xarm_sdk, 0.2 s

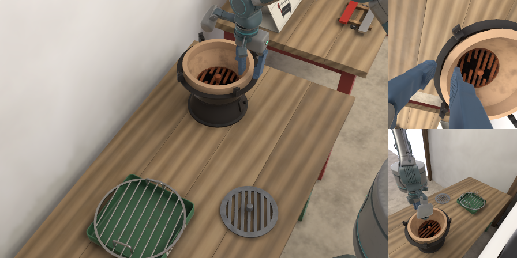R 652 -19 203, -1 0 -100, 96 29 -1, 32. Camera -1 787 1218, 46 -42 -78, -70 -72 -3
arm.set_servo_cartesian([652.0, -18.7, 203.1, -179.6, -0.4, 106.6])
arm.set_gripper_position(307)

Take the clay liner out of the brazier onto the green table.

arm.set_servo_cartesian([649.7, -19.9, 184.2, -179.7, -0.4, 106.6])
